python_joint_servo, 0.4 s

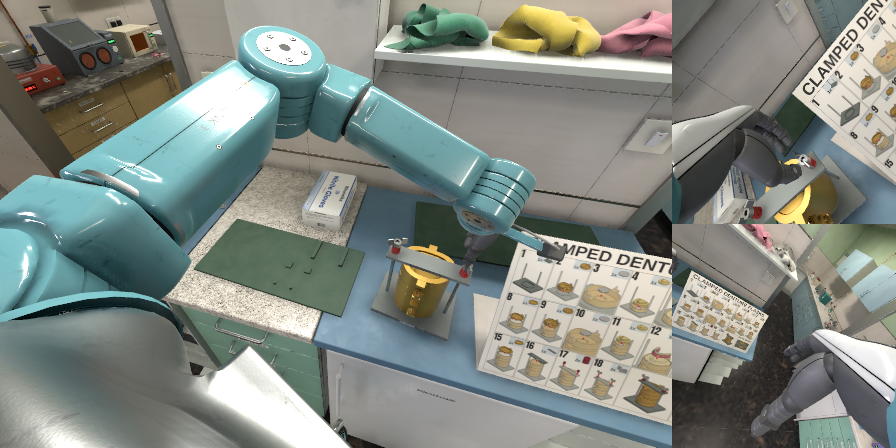R joints 69 108 -15 111 110 -99 15, 251 -468 548, 0 0 -100, 100 1 0, 96, tips 15 -12 123, 21 106 124, 4 106 125. L joints 102 22 -113 101 57 -71 100, 515 89 229, 0 -1 -100, -98 -19 0, 29, tips 15 -25 124, 24 -69 126, 6 -68 126. Torso joints 488. Base. Head 40 44. Camera 85 53 639, 55 46 -70, 64 -77 0
right.servo_j([1.200, 1.879, -0.267, 1.933, 1.927, -1.727, 0.263])
right.gripper.move(0.096)
right.move_thumb(0.015, -0.012, 0.123)
right.move_index(0.021, 0.106, 0.124)
right.move_middle(0.004, 0.106, 0.125)
left.servo_j([1.776, 0.392, -1.977, 1.760, 0.993, -1.242, 1.743])
left.gripper.move(0.029)
left.move_thumb(0.015, -0.025, 0.124)
left.move_index(0.024, -0.069, 0.126)
left.move_middle(0.006, -0.068, 0.126)
torso.move(0.488)
base.move(0.000, 0.000, 0.000)
head.move(0.699, 0.769)

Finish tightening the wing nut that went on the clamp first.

right.servo_j([1.196, 1.878, -0.261, 1.930, 1.927, -1.730, 0.262])
left.servo_j([1.709, 0.143, -1.906, 1.448, 1.221, -1.679, 2.266])
